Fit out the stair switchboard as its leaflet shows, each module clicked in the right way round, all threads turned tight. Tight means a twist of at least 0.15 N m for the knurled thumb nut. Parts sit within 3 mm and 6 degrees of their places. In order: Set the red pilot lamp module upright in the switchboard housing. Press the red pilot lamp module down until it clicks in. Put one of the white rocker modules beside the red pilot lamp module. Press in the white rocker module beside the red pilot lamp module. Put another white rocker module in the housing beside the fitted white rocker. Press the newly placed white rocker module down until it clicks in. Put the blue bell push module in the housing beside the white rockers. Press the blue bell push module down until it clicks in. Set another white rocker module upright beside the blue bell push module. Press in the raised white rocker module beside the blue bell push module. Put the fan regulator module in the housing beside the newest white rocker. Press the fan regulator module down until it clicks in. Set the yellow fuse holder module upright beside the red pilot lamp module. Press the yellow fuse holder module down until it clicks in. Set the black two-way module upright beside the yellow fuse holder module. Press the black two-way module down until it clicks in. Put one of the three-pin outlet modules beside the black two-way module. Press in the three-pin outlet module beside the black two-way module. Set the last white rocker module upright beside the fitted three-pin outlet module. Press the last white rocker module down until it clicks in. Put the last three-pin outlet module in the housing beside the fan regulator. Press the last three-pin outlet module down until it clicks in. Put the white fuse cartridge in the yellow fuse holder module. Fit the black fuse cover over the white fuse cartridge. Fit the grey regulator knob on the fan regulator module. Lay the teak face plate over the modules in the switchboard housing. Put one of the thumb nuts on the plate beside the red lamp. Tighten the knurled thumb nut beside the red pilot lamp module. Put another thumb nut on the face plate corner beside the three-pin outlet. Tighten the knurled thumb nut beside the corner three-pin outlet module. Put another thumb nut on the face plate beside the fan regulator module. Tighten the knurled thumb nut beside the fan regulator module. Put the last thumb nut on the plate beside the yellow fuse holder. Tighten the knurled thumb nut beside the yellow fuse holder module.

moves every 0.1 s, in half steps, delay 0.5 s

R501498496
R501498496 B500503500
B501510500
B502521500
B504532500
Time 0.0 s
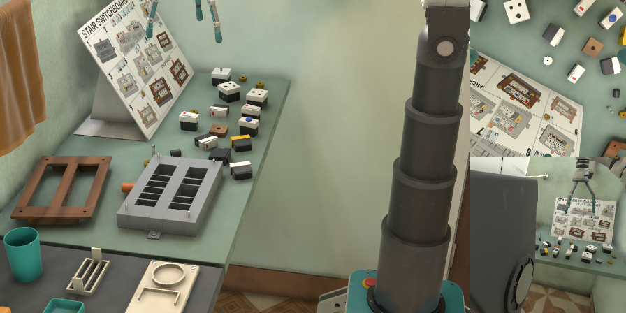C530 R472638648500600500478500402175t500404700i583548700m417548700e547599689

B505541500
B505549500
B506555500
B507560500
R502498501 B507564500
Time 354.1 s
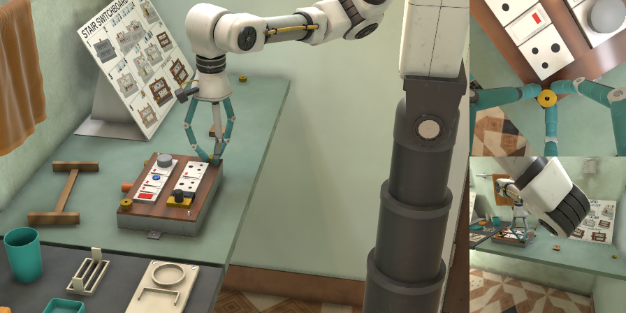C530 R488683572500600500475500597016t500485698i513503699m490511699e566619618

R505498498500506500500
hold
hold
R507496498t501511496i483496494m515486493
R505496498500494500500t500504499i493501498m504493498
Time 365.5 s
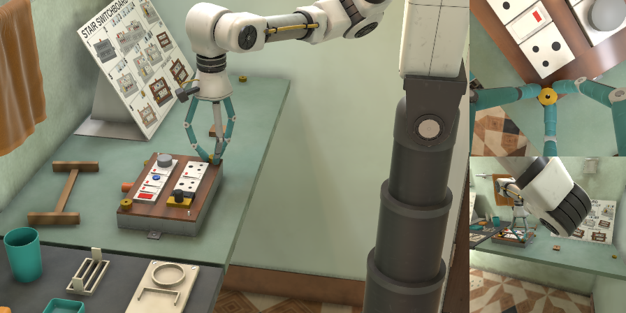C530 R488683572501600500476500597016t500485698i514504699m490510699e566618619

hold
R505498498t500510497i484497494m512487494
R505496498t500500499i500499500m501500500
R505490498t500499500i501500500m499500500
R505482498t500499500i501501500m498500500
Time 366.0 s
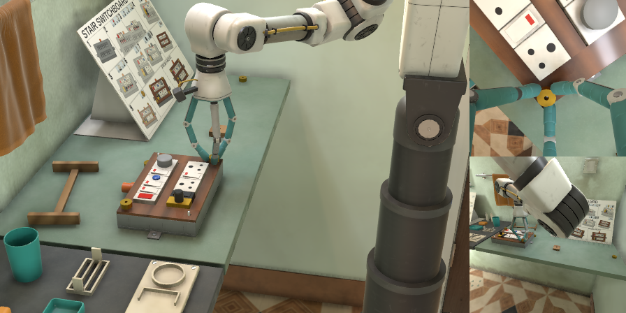C530 R487683572500600501481499598016t500485698i512503699m488510699e566619618

R501466498500498500500t500498500i500501499m498500500
R496448500500492500500t500498500i500501499m498501500
R477446504500470500500t500496501i505505500m495502500
R452464514500436500500i505506501m495501500
R428486520501406498500t500497501m496500500
R419498522501392498500m498499500
R414500523498388499500
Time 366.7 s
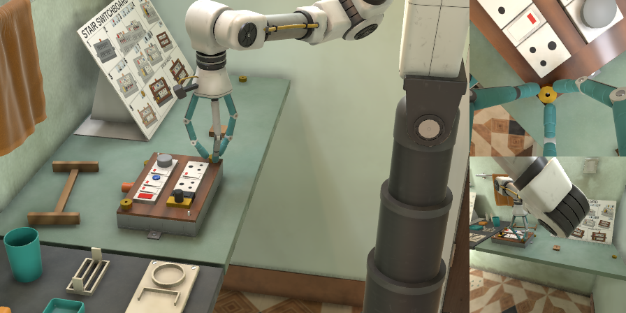C530 R488681572500600501482499598021t500483698i516505699m487511700e565619618

R416500524498386499500i500501500
R416500524500386500500
R414500523500386500500
R419498522499390502500
R426498521500400500500
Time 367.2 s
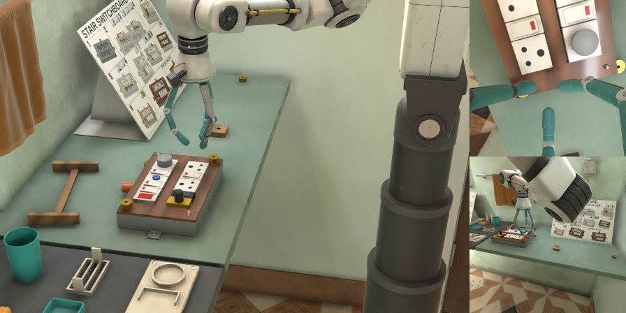C530 R479674575501600501445500583031t500478699i519510699m481512700e555612621

R445498515499422502500
R469498509499454502500
hold
hold
hold
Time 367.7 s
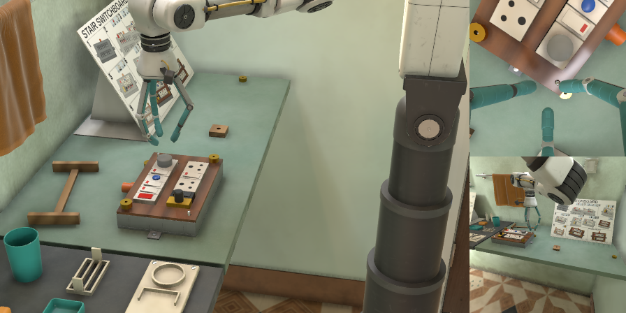C530 R459675581501600500400501506032t500478699i519511699m480511700e540604621

hold
hold
hold
R501498496
hold
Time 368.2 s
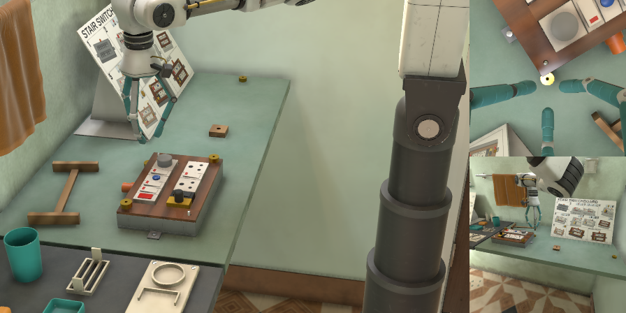C530 R451675584500600500404500471032t500478699i519511699m480511700e535600620

hold
R503516497
R503532497e501506496
R503546497e500510494
R503546499
R503548499
R503548499
R503548499
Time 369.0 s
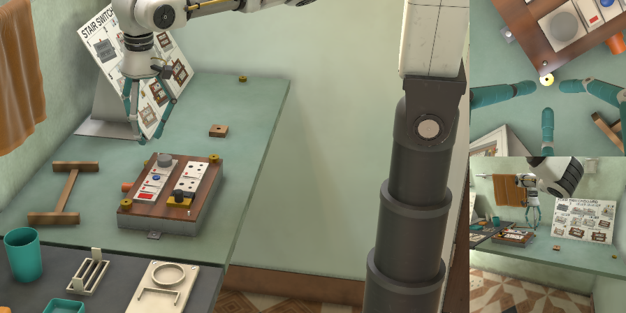C530 R451676583500600500404500471032t500478699i519511699m480511700e535601620

R503544499
R503530499
hold
hold
Rt500503500i498499500m503498500
